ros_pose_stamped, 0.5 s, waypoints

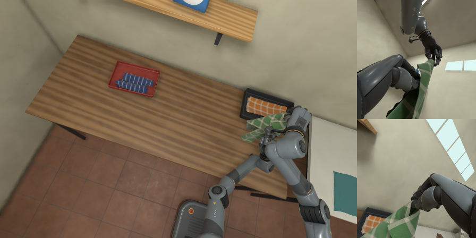R 726 38 487, 56 -19 -81, 77 -25 59, 0, tips 16 36 125, 24 49 124, 6 48 125, -14 42 56. L 683 17 345, 90 10 43, 38 -66 -65, 0, tips 17 -38 125, 24 -52 125, 6 -51 125, -13 -41 61. Base. Camera 291 490 1146, 35 0 -94, 30 -95 11
right_pose: {position: {x: 0.7263, y: 0.0382, z: 0.4865}, orientation: {x: 0.771, y: 0.556, z: 0.182, w: 0.252}}
right_gripper: {position: 0.0000}
right_thumb: {thumb_x: 0.0155, thumb_y: 0.0359, thumb_z: 0.1251}
right_index: {index_x: 0.0236, index_y: 0.0491, index_z: 0.1244}
right_middle: {middle_x: 0.0056, middle_y: 0.0480, middle_z: 0.1249}
right_ring: {ring_x: -0.0135, ring_y: 0.0424, ring_z: 0.0564}
left_pose: {position: {x: 0.6826, y: 0.0167, z: 0.3445}, orientation: {x: -0.504, y: 0.180, z: -0.758, w: 0.373}}
left_gripper: {position: 0.0000}
left_thumb: {thumb_x: 0.0166, thumb_y: -0.0380, thumb_z: 0.1249}
left_index: {index_x: 0.0239, index_y: -0.0519, index_z: 0.1254}
left_middle: {middle_x: 0.0056, middle_y: -0.0507, middle_z: 0.1248}
left_ring: {ring_x: -0.0133, ring_y: -0.0406, ring_z: 0.0614}
base: {forward: 0.0000, left: 0.0000, turn_left: 0.000}

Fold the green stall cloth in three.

right_pose: {position: {x: 0.7253, y: 0.0366, z: 0.4864}, orientation: {x: 0.768, y: 0.558, z: 0.189, w: 0.252}}
right_thumb: {thumb_x: 0.0180, thumb_y: 0.0518, thumb_z: 0.1204}
right_index: {index_x: 0.0228, index_y: 0.0430, index_z: 0.1221}
right_middle: {middle_x: 0.0056, middle_y: 0.0434, middle_z: 0.1229}
right_ring: {ring_x: -0.0134, ring_y: 0.0424, ring_z: 0.0563}
left_pose: {position: {x: 0.6822, y: 0.0210, z: 0.3460}, orientation: {x: -0.509, y: 0.192, z: -0.752, w: 0.372}}
left_thumb: {thumb_x: 0.0184, thumb_y: -0.0538, thumb_z: 0.1200}
left_index: {index_x: 0.0228, index_y: -0.0429, index_z: 0.1222}
left_middle: {middle_x: 0.0056, middle_y: -0.0457, middle_z: 0.1223}
left_ring: {ring_x: -0.0133, ring_y: -0.0417, ring_z: 0.0569}
